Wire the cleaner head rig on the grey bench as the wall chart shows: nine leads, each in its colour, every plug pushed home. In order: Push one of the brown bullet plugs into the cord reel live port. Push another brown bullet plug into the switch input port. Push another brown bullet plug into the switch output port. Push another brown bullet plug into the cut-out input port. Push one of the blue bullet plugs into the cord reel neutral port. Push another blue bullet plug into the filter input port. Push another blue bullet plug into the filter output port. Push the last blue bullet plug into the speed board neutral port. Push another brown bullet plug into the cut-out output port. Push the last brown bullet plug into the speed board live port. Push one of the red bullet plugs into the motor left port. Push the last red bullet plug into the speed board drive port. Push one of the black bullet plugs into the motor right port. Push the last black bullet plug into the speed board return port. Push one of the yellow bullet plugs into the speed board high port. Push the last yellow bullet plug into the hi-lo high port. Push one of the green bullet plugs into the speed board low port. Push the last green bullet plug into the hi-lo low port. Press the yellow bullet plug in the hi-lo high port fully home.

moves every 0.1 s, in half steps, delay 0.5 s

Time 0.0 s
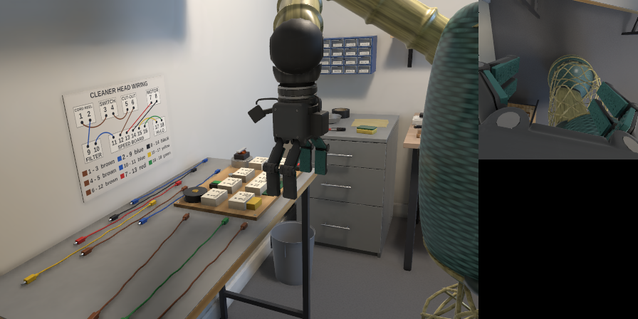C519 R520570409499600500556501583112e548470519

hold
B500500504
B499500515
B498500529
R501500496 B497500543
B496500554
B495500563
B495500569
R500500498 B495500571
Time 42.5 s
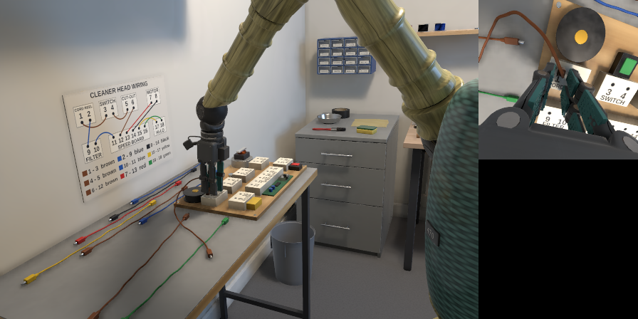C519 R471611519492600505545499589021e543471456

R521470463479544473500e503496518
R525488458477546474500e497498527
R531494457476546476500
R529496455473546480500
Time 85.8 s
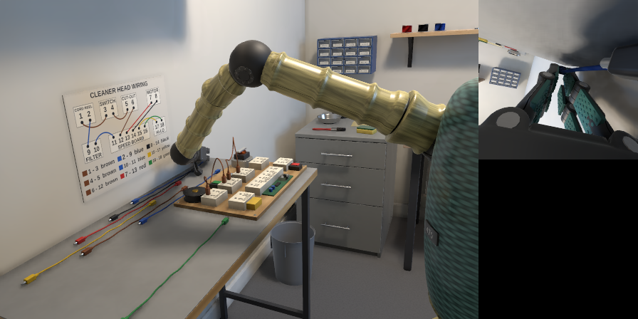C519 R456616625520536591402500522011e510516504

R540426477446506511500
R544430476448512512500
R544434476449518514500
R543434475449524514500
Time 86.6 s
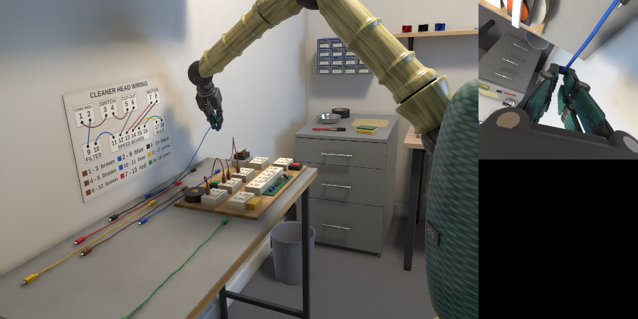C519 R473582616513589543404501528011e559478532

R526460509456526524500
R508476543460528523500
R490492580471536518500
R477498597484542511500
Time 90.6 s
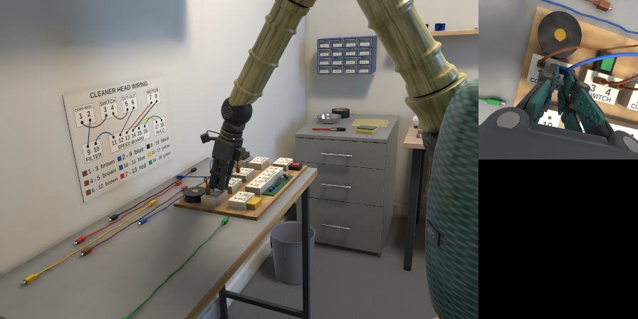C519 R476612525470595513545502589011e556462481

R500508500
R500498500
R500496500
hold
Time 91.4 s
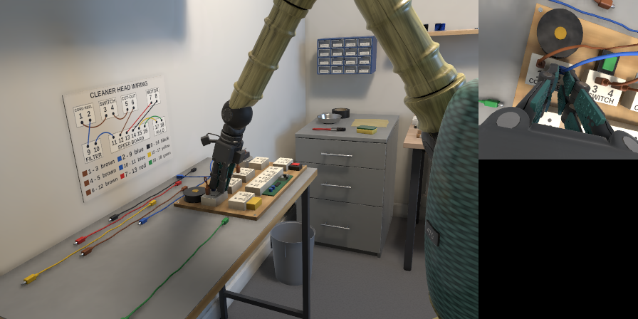C519 R476613525471595513545501589011e555462481

hold
hold
hold
hold
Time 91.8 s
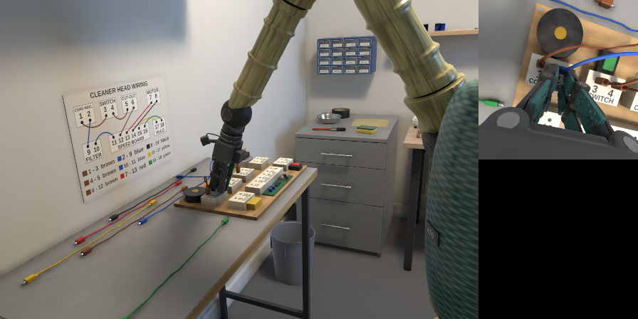C519 R476613525471595513545501589021e555462481

R507478495
R514454492500500500509
R519428489500502500500
R516410488499506496500e551472430
R509398489492516486500e533486404
R500392490487528478500
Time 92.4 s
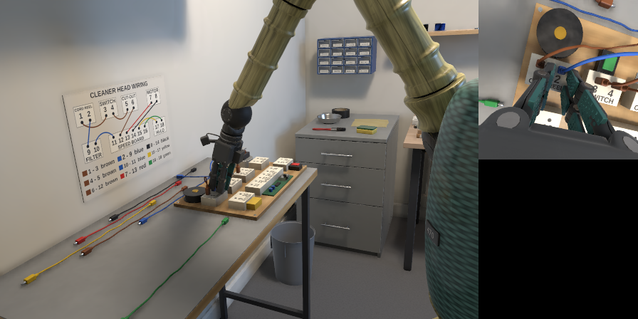C519 R476612525471595513545501589021e557462480

R494396495482534474500
R491406501478536472500
R493428522475538471500
R494450541473540472500
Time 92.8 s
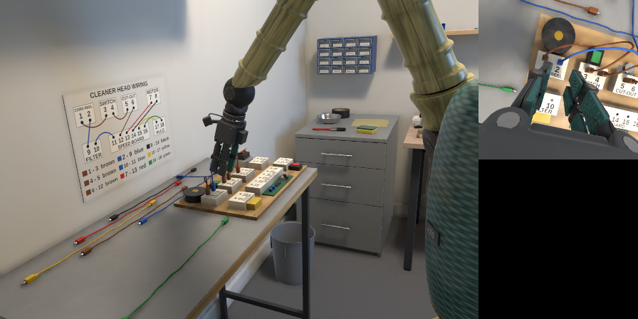C519 R480589523478597512553502585030e567456466

R498474563471538476500
R500488580471538479500
R503496588469538480500e451530611
R504496590469538483500e458534618
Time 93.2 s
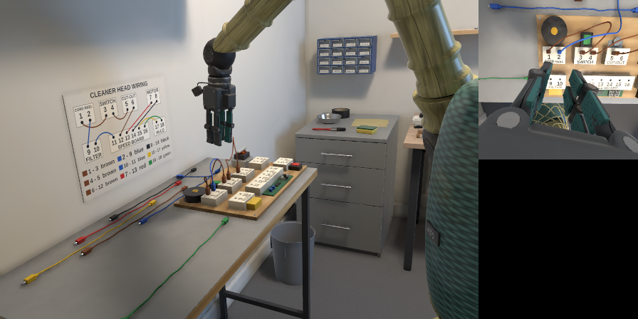C519 R479572524497600501572501569030e563458457

R506498591466540487500e471534626
R507498593466540490500
R507498597467540491500
R508498602469542495500
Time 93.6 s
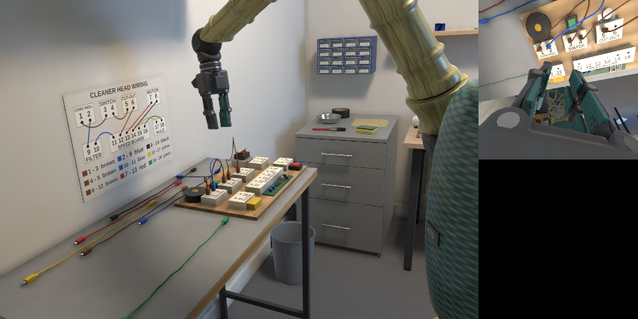C519 R479567540511597478589501545030e553464477

R510500608477546499500
R513502613488550501500e514530586
R514504615496552501500e512526570
R513506613498552501500e513524560
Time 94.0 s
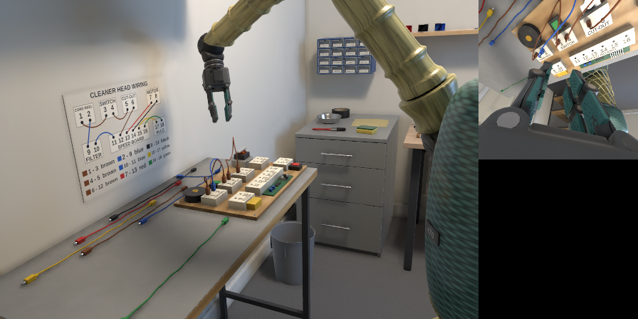C519 R480566560508587452599500517030e549471504

R513508606500548500500
R512508594500542500500
R509506579501536502500
R508506563501530502500
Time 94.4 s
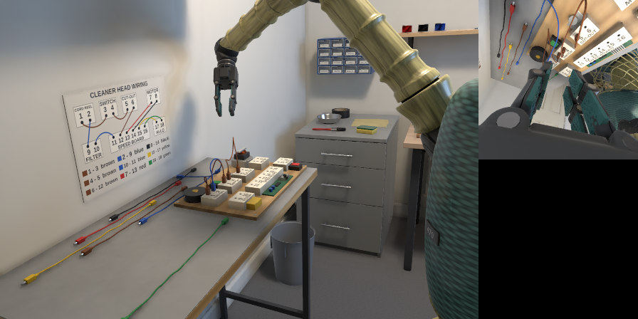C519 R482566585489581442598500480030e552478524

R506504547503522500500
R504504534503516500500
R503502518
R501500504500504500500
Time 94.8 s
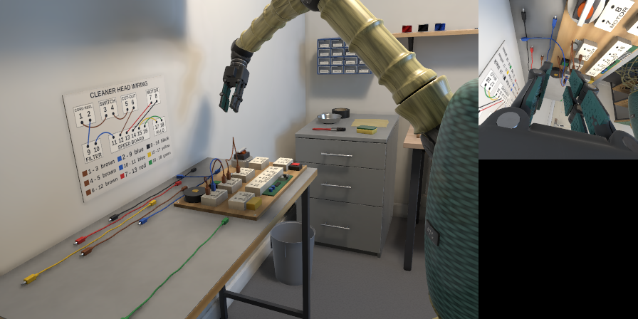C519 R485568606471581448587499451030e554482535

hold
hold
hold
hold
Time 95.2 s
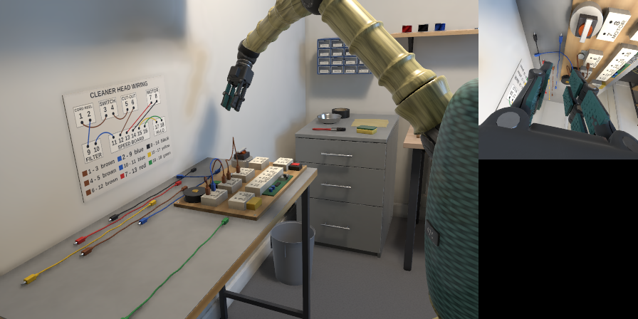C519 R486569614465581453580500441030e556484538

R500498497
R500496497
R500496497
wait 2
R486510490498506501497e490502492
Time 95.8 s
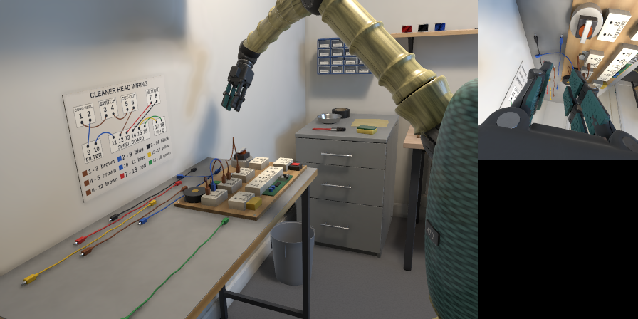C519 R486569614465581453580500440030e556484538

R468524479495516503497e484502487
R451538468493524507497e484500484
R442548463491530509500
R433556457491534511500
R425560452492538513500
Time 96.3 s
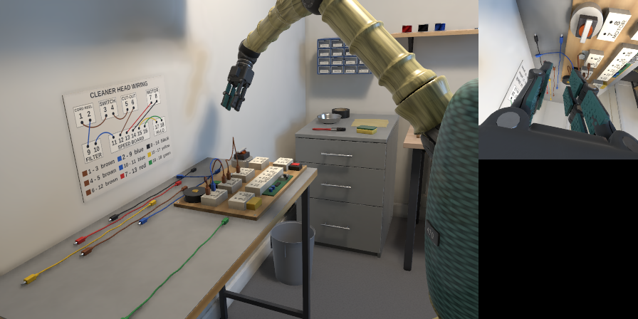C519 R485569614464581453579500439030e555484537

R423560449492540513500e479500473
R423562449492540513500e477504474
R423564446495534513500e476508480
R425564445498528511500
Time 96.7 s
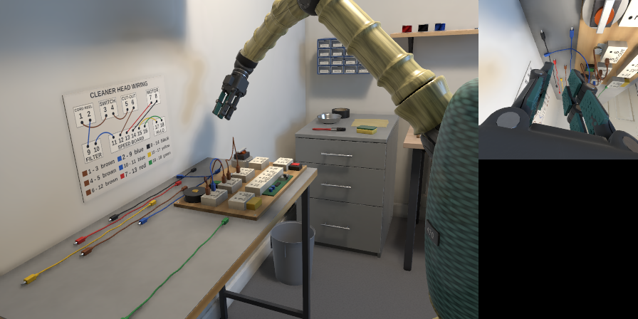C519 R474578607451576456566500425027e551484534

R430560449499518506500
R437558452500508503500
R447554464e464532498
R460550474e466532500
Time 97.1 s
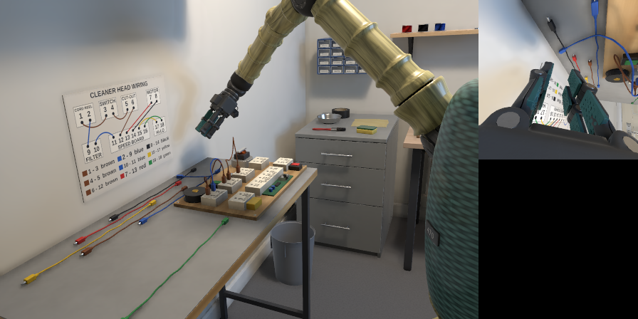C519 R454594594432567470540500408027e546485529

R473538482e476526504
R484528492e486520505
R492514496
hold
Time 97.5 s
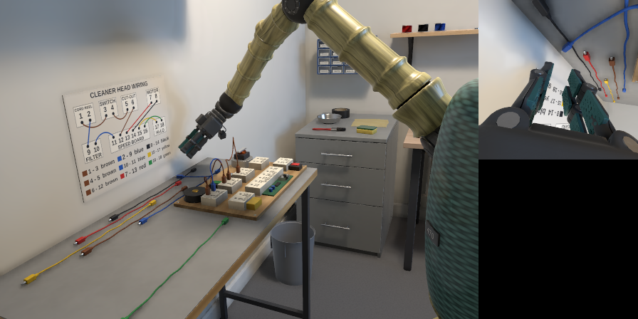C519 R441606585428565475532500405027e538491527

hold
R503514500500500500495
R506530501500498500500
R502534503
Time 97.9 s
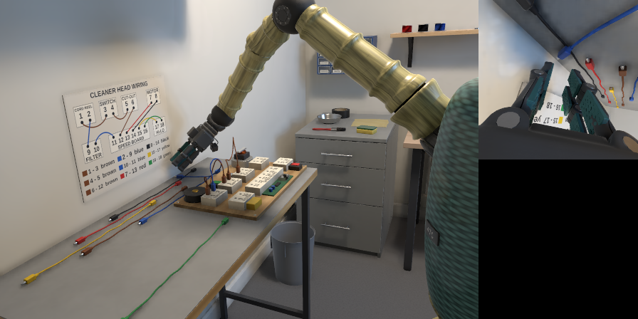C519 R436614583428565475532500405027e534496528

R498524504
R498512501
R501502502
hold
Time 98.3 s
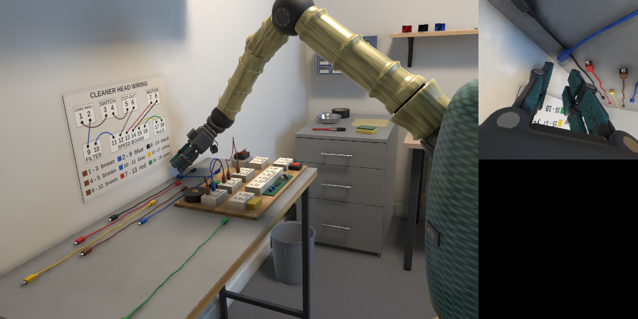C519 R437617583428565475533500405022e534498530

R502498499500500500478
R499498496
hold
hold
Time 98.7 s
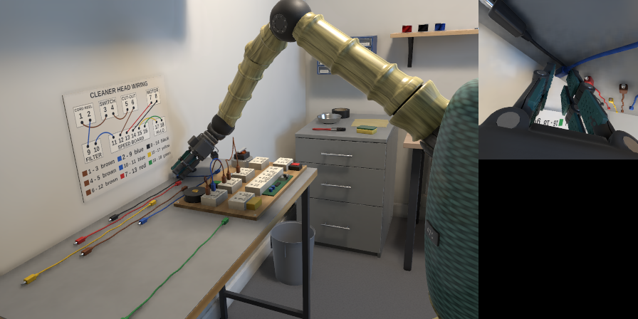C519 R436621583428564475533500406022e533500532

hold
hold
R510476498500502500500e506482488
R524456500500506500500e519464482
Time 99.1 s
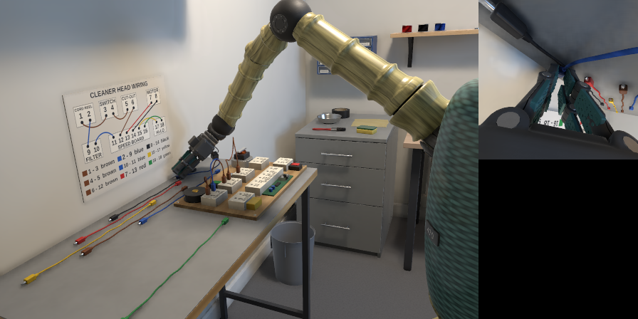C519 R436621583428564475533500406011e533500532

R541452517500512500500e532458490
R554464542500520500500e537462501
R555484561500524500500e532474511
R554500570500526500500e525488519
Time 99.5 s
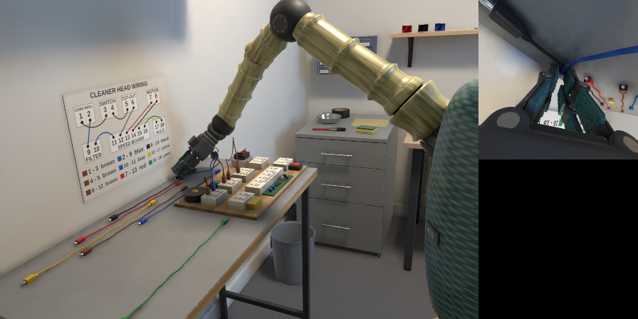C519 R437620583428564475532500405011e534498531

R545508571500526500500e519498521
R537512567500526500500e512506521
R525522553502520499500
R518530539502514499500
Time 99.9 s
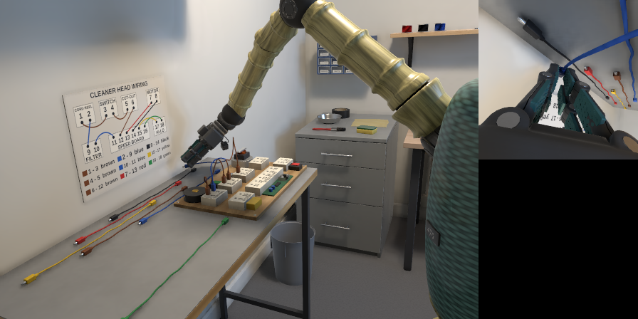C519 R448612592425564485519500402011e541490531

R513532525500510500500
R509526513500506500515
R504514502502502499513
hold
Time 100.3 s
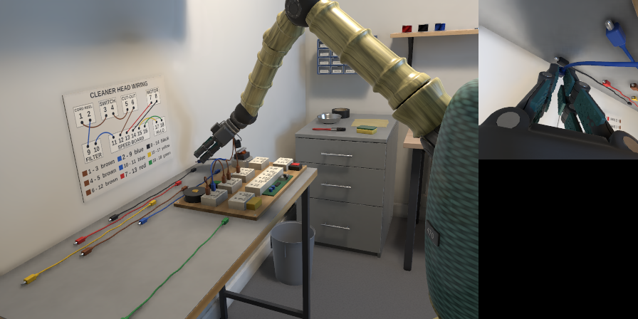C519 R456615606423564499501500400011e544492536

R498498497
hold
hold
hold
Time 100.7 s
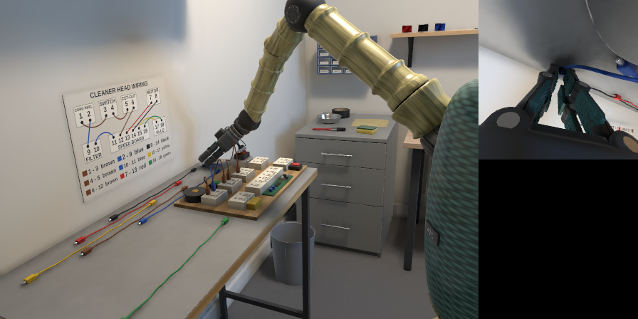C519 R458621610424565502497500400024e544495539

hold
R500480497501500502506
R502464499e507480485
R502462499500500500500
R500470497
